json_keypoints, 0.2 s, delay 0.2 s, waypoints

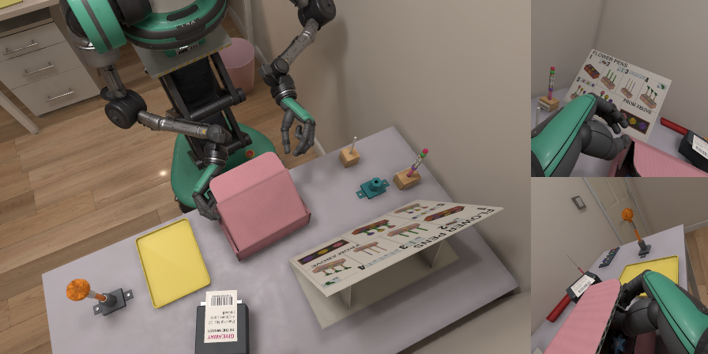R 548 -166 94, 92 0 -38, 0 -100 0, 0, tips 14 39 123, 23 52 125, 6 53 124, -10 43 56, -22 42 51. L 531 72 194, 58 -64 -49, -80 -57 -20, 8, tips 16 -36 124, 24 -60 125, 6 -58 125, -10 -41 60, -22 -40 54. Camera 924 -206 950, -42 21 -88, 51 86 -4
{"right": {"points": [437.5, -165.1, 140.1, 548.4, -155.7, 94.1, 548.4, -175.7, 94.2], "thumb": [14.2, 39.0, 123.2], "index": [23.0, 52.2, 124.7], "middle": [6.5, 53.3, 124.4], "ring": [-10.0, 42.6, 55.6], "little": [-21.9, 42.1, 50.6]}, "left": {"points": [460.9, 149.6, 252.9, 519.8, 64.2, 191.0, 542.3, 80.3, 196.7], "thumb": [16.0, -36.0, 123.8], "index": [23.7, -60.0, 125.4], "middle": [5.9, -58.4, 124.8], "ring": [-9.9, -41.3, 59.7], "little": [-21.6, -40.1, 53.7]}}

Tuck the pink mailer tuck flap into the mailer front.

{"right": {"points": [437.5, -165.4, 139.6, 548.4, -156.0, 93.6, 548.3, -176.0, 93.7], "thumb": [18.7, 49.2, 119.6], "index": [21.3, 42.2, 120.4], "middle": [6.1, 50.0, 123.2], "ring": [-10.1, 42.1, 56.1], "little": [-21.4, 41.6, 51.0]}, "left": {"points": [466.6, 94.1, 295.7, 503.0, 21.2, 206.4, 529.2, 26.1, 217.9], "thumb": [15.1, -34.7, 124.5], "index": [24.8, -60.8, 126.3], "middle": [5.9, -59.1, 124.8], "ring": [-9.9, -39.2, 64.5], "little": [-21.1, -39.5, 59.5]}}
